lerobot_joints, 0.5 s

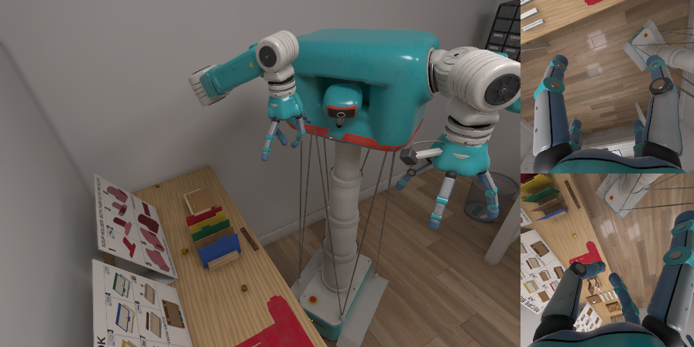R joints 86 22 -49 96 91 -110 2, 382 -6 482, -2 6 -100, 3 100 6, 12, tips 0 -13 124, 96 0 108, 0 12 123, -96 0 108. L joints 67 75 -42 110 -80 107 -38, 410 337 472, 0 0 -100, 0 -100 0, 126, tips 0 73 123, 73 0 123, 0 -73 123, -73 0 123. Torso joints 663. Base. Camera 901 339 851, -61 -53 -59, -59 80 -11
{"right_j1.pos": 86.1, "right_j2.pos": 22.2, "right_j3.pos": -48.7, "right_j4.pos": 96.0, "right_j5.pos": 91.4, "right_j6.pos": -110.4, "right_j7.pos": 1.9, "right_grip.pos": 9, "right_thumb_x.pos": 0.0, "right_thumb_y.pos": -12.8, "right_thumb_z.pos": 123.6, "right_index_x.pos": 96.4, "right_index_y.pos": 0.0, "right_index_z.pos": 108.1, "right_middle_x.pos": 0.0, "right_middle_y.pos": 12.4, "right_middle_z.pos": 123.2, "right_ring_x.pos": -96.4, "right_ring_y.pos": 0.0, "right_ring_z.pos": 108.1, "left_j1.pos": 67.0, "left_j2.pos": 74.5, "left_j3.pos": -42.4, "left_j4.pos": 110.4, "left_j5.pos": -80.3, "left_j6.pos": 107.0, "left_j7.pos": -37.8, "left_grip.pos": 100, "left_thumb_x.pos": 0.0, "left_thumb_y.pos": 72.7, "left_thumb_z.pos": 123.1, "left_index_x.pos": 72.8, "left_index_y.pos": 0.0, "left_index_z.pos": 123.1, "left_middle_x.pos": 0.0, "left_middle_y.pos": -72.8, "left_middle_z.pos": 123.1, "left_ring_x.pos": -72.8, "left_ring_y.pos": 0.0, "left_ring_z.pos": 123.1, "t1.pos": 663.0, "forward.pos": 0.0, "left.pos": 0.0, "turn_left.pos": 0.0}

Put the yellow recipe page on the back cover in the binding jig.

{"right_j1.pos": 66.7, "right_j2.pos": 28.1, "right_j3.pos": -41.2, "right_j4.pos": 94.3, "right_j5.pos": 76.7, "right_j6.pos": -106.4, "right_j7.pos": -10.3, "right_grip.pos": 10, "right_thumb_x.pos": 0.0, "right_thumb_y.pos": -12.7, "right_thumb_z.pos": 123.6, "right_index_x.pos": 96.5, "right_index_y.pos": 0.0, "right_index_z.pos": 108.0, "right_middle_x.pos": 0.0, "right_middle_y.pos": 13.0, "right_middle_z.pos": 123.5, "right_ring_x.pos": -96.5, "right_ring_y.pos": 0.0, "right_ring_z.pos": 108.0, "left_j1.pos": 67.0, "left_j2.pos": 74.6, "left_j3.pos": -42.4, "left_j4.pos": 110.5, "left_j5.pos": -80.3, "left_j6.pos": 107.0, "left_j7.pos": -37.7, "left_grip.pos": 100, "left_thumb_x.pos": 0.0, "left_thumb_y.pos": 72.7, "left_thumb_z.pos": 123.1, "left_index_x.pos": 72.8, "left_index_y.pos": 0.0, "left_index_z.pos": 123.1, "left_middle_x.pos": 0.0, "left_middle_y.pos": -72.8, "left_middle_z.pos": 123.1, "left_ring_x.pos": -72.8, "left_ring_y.pos": 0.0, "left_ring_z.pos": 123.1, "t1.pos": 663.2, "forward.pos": 0.7, "left.pos": -0.1, "turn_left.pos": 0.1}
